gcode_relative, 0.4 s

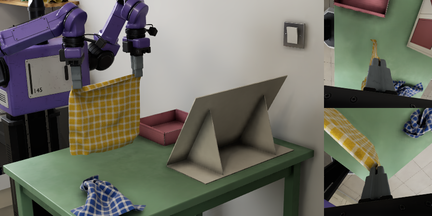R 490 -79 289, 0 1 -100, 83 -56 0, 2. L 490 150 289, 0 0 -100, 100 5 0, 2. Base. Camera 1954 -828 685, -77 57 -28, 60 80 -3

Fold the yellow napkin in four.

T1 G91 G1 X1.9 Y-0.2 Z4.3 A0.0 B0.0 C0.0 S0.0
T2 G91 G1 X1.4 Y0.4 Z4.7 A0.0 B0.0 C0.0 S0.0
